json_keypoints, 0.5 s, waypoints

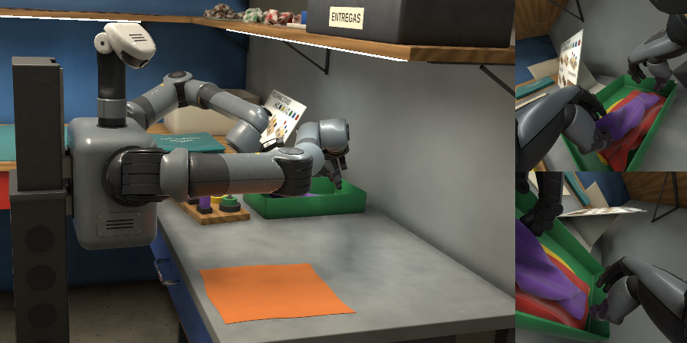R 693 141 88, 37 12 -92, 23 95 21, 34, tips 16 21 124, 26 72 125, 6 72 125, -13 40 67. L 528 156 77, 43 -3 -90, -45 -88 -18, 34, tips 17 -22 123, 26 -72 124, 6 -72 124, -13 -40 67. Base. Camera -149 -1466 549, 34 91 -24, 94 -34 5
{"right": {"points": [648.5, 126.7, 198.1, 687.3, 114.8, 81.9, 699.7, 166.3, 93.4], "thumb": [16.5, 21.4, 123.9], "index": [25.8, 72.1, 124.9], "middle": [5.6, 72.1, 124.9], "ring": [-13.1, 40.1, 67.0]}, "left": {"points": [476.9, 160.2, 185.2, 516.3, 132.8, 72.0, 540.4, 179.9, 81.7], "thumb": [16.8, -21.7, 123.0], "index": [25.8, -71.6, 124.4], "middle": [5.6, -72.2, 124.2], "ring": [-13.1, -40.3, 66.9]}, "base": [0.0, 0.0, 0.000]}

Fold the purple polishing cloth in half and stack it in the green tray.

{"right": {"points": [644.6, 116.1, 245.8, 683.3, 104.3, 129.6, 695.6, 155.6, 141.0], "thumb": [16.7, 20.9, 123.6], "index": [26.2, 72.4, 124.3], "middle": [5.6, 72.0, 125.0], "ring": [-13.2, 40.7, 67.1]}, "left": {"points": [470.1, 139.1, 238.5, 509.5, 111.7, 125.2, 533.7, 158.8, 135.1], "thumb": [16.9, -21.7, 123.0], "index": [25.8, -71.9, 124.3], "middle": [5.6, -72.1, 124.2], "ring": [-13.2, -40.4, 67.1]}, "base": [-0.2, 0.0, 0.000]}
